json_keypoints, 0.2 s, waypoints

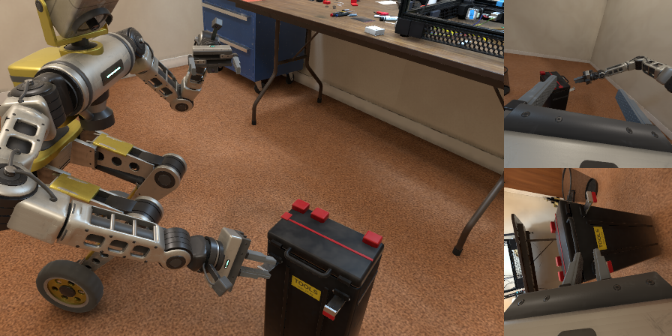R 560 -343 501, 79 35 -50, -29 -51 -81, 22. L 362 92 763, 34 -94 -7, -94 -34 4, 110. Camera 604 -878 1119, -12 82 -56, 99 15 1
{"right": {"points": [464.5, -385.1, 561.1, 565.5, -332.4, 518.1, 553.6, -353.5, 484.4]}, "left": {"points": [321.5, 204.7, 771.0, 300.9, 70.0, 764.9, 423.0, 114.2, 760.3]}}

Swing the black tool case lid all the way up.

{"right": {"points": [498.3, -382.1, 575.7, 597.0, -329.0, 528.0, 584.5, -351.4, 495.3]}, "left": {"points": [321.6, 204.8, 771.3, 300.9, 70.1, 765.2, 423.1, 114.2, 760.6]}}
